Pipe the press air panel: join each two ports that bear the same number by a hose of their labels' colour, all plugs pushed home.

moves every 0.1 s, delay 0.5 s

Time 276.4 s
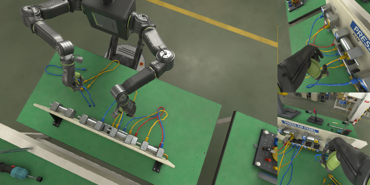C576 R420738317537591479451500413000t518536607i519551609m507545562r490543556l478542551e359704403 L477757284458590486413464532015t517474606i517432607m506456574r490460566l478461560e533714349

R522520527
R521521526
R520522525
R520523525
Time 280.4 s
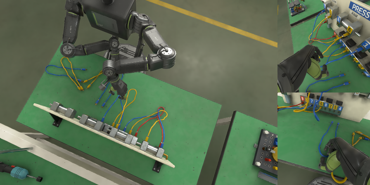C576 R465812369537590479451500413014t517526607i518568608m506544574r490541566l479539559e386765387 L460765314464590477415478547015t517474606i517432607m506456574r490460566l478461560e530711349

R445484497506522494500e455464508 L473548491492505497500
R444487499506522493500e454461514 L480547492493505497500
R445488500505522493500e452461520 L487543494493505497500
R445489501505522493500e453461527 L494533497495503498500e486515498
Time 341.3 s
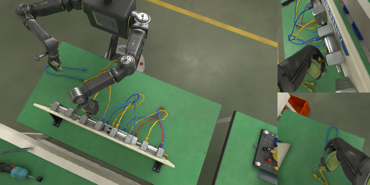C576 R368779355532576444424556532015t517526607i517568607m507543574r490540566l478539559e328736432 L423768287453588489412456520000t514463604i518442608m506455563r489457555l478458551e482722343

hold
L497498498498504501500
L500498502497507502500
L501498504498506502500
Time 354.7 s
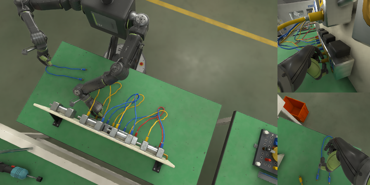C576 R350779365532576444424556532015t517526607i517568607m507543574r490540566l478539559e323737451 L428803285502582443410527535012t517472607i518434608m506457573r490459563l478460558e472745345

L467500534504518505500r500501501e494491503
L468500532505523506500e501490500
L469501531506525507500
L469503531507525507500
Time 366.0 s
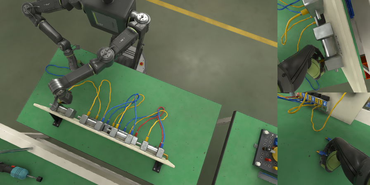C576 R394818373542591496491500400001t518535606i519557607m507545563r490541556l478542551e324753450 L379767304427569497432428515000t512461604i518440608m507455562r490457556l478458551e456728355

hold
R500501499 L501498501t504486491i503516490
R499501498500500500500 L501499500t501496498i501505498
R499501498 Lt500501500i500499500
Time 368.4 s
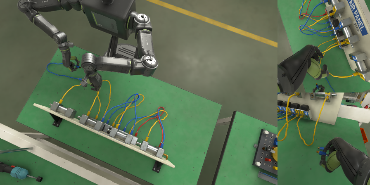C576 R391794369549586484451512413001t517534606i518557608m507545562r490544556l478542551e323744450 L432744319434574487426439529015t517474606i517432608m506456574r490460566l479461559e518715344

L515496500
L507498500
hold
hold
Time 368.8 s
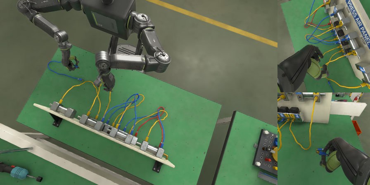C576 R390792369550584480442516420002t517534606i518557608m507545562r490544556l478542551e323744449 L449740318436576485424443532015t517474606i517432608m506456574r490460566l479461559e531713349

hold
hold
hold
R501498502
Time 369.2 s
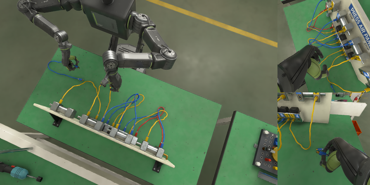C576 R390792369550584481442516420002t517534606i518557608m507545562r490544556l478542551e323744449 L455739317437576484424444533015t517474606i517432608m506456574r490460566l479461559e534714350

R502498503
R502498503
hold
hold
hold
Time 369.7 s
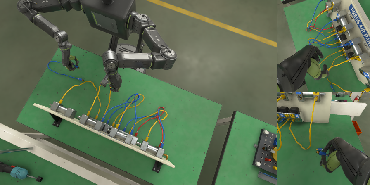C576 R390792369550584481443516420002t517534606i519557608m507545562r490544556l478542551e323744449 L455739317437576484424444532015t517474606i517432608m506456574r490460566l479461559e534714350

B500505500
B501516500
B503530499
B504543499
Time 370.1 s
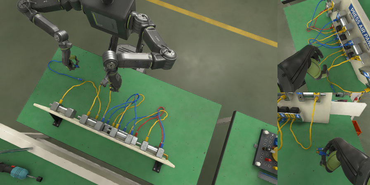C576 R391792369550584480443516420002t517534606i519557608m507545562r490544556l478542551e323744449 L454739317437576484424444532015t517474606i517432608m506456574r490460566l479461559e534714350

B504550500
B504551500
B504547499
B504537499
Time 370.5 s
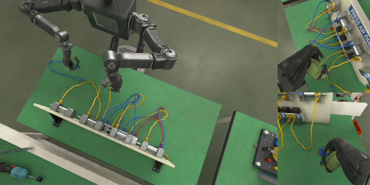C576 R395792367551584480442516420002t517534606i519557608m507545562r490544556l478542551e329744446 L458739315438576484424444533015t517474606i517432608m506456574r490460566l479461559e540714347

B502523499
B501509500
hold
hold
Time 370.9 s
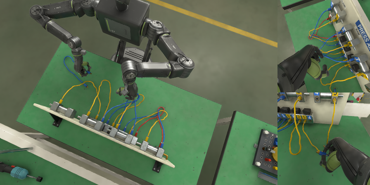C576 R417792356550584481442516420002t517534606i519557608m507545562r490544556l478542551e348744436 L480739304437576485424443532015t517474606i517432608m506456574r490460566l479461559e559714337

hold
hold
hold
hold
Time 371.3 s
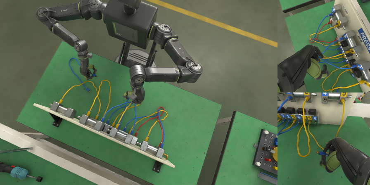C576 R421792354550584480442516420002t517534606i519557608m507545562r490544556l478542551e353744435 L484739301437576485424444533015t517474606i517432608m506456574r490460566l479461559e564713333

hold
hold
R499498501500503499500
R500496500501507498500
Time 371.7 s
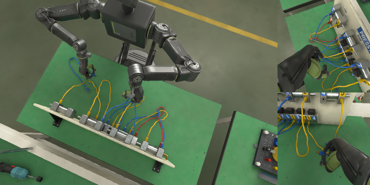C576 R421792353550584480442516420002t517534606i519557608m507545562r490544556l478542551e353744434 L484739301437576484424444533015t517474606i517432608m506456574r490460566l479461559e564714334

R500494497503513496500
R499492494504519494500
R499493490505523493500
R499495487506525492500
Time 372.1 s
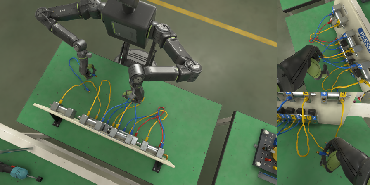C576 R420792353550584479441516421002t517534606i519557608m507545562r490544556l478542551e353744433 L484739301437576484424444533015t517474606i517432608m506456574r490460566l479461559e564714334

R499496485506526492500
R498497483506527492500
R498499481506527492500e511498469
R499501479505526492500
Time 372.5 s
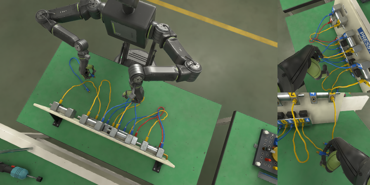C576 R420789350551581471424526440002t516534606i519557608m507545562r490544556l478542551e355744427 L484739301437576484424444533015t517474606i517432608m506456574r490460566l479461559e564714334

R500503476505526493500
R500505471506526493500
R501509464505525492500
R503513458504523493500t503511494i503487492
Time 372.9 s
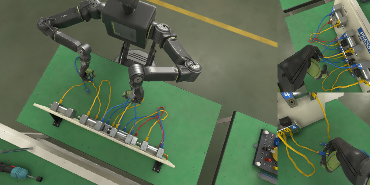C576 R419788342547578458412540476002t516534606i519557608m507545562r490544556l478542551e359744413 L484739301437576484424444533015t517474606i517432608m506456574r490460566l479461559e564714334

R507517455503518495500t503514492i503485490
R510519455502512497500t503516491i504483489
R511521458501506498500t502519489i504482487
R510520463500502499500t503521487i505480485
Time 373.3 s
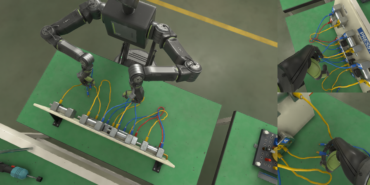C576 R419791329537577448415550514002t516534606i519557608m507545562r490544556l478542551e367746399 L484739301437576484424444533015t517474606i517432608m506456574r490460566l479461559e564714334

R507515474t503523485i505478483
R503509485
R500504493
R499501498t502519489i504481486
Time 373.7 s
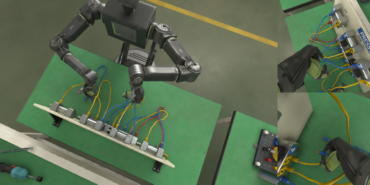C576 R422800309531577445423554533002t517534606i519556608m507545562r490544556l478542551e380750385 L484739301437576484424444533015t517474606i517432608m506456574r490460566l479461559e564714334

R499499499t501515492i503485490m500500499r500500499l500501499
Rt501510495i502488493
Ri502489493
Rm500500501
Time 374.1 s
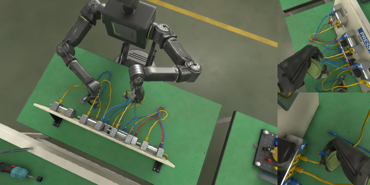C576 R425805301531577445423554533001t518535606i519557608m507545562r490544556l478542551e387752380 L485739301437576484424444533015t517474606i517432608m506456574r490460566l479461559e564714334

hold
hold
hold
hold
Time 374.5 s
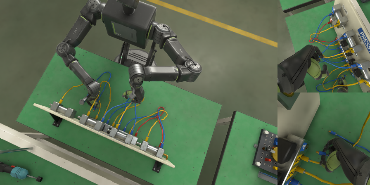C576 R424805300531577445423554533002t517534607i522556608m507545561r490543555l478543550e387753380 L484739301437576484424444533015t517474606i517432608m506456574r490460566l479461559e564714334

R498499502r500500501l500499501
hold
R498498502
hold
hold
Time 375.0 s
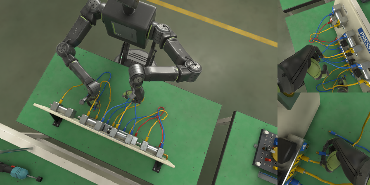C576 R424805300531577445423554532002t517534606i521556608m507546562r490543555l478543550e387752380 L485739301437576484424444533015t517474606i517432608m506456574r490460566l479461559e564714334

R500499501
Rt503511494l501500500
R499499500500501500500
R497500494502506499500
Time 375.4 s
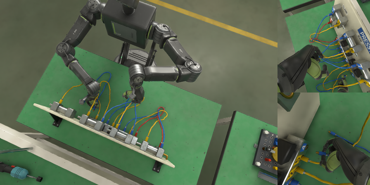C576 R424805300531577445423554533002t517534606i521556608m507546562r490543556l478542551e387752380 L485739301437576484424444533015t517474606i517432608m506456574r490460566l479461559e564714334

R495501487504511499500
R495500484504513499500
R495499484504513499500
R497499491502509499500
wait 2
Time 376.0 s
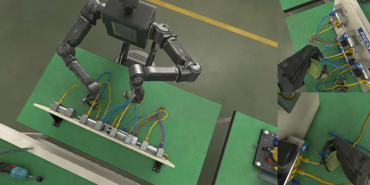C576 R423805298528578444425554538002t517534606i521557608m507546562r490543556l478542551e391752378 L484739301437576484424444533015t517474606i517432608m506456574r490460566l479461559e564714334

hold
hold
hold
R501500501
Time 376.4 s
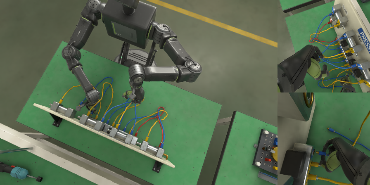C576 R421806293521580444433553551002t517534606i521557608m507546562r490543556l478542551e397751374 L485739301437576484424444533015t517474606i517432608m506456574r490460566l479461559e564714334

hold
Rt504511494
hold
hold
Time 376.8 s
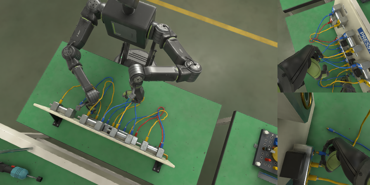C576 R421806293521580444433553551002t518534606i521557608m507546562r490543556l478542551e397751374 L484739301437576484424444533015t517474606i517432608m506456574r490460566l479461559e564714334

hold
hold
hold
R500498500500499500500
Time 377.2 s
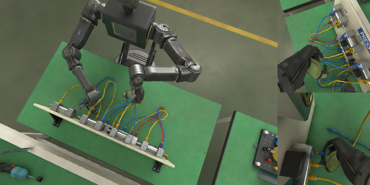C576 R421806293521580444433553551002t518534606i521557608m507546562r490543556l478542551e397752374 L485739301437576484424444533015t517474606i517432608m506456574r490460566l479461559e564714334

R501498499500498500500
R500498498
R498499496
R496499494
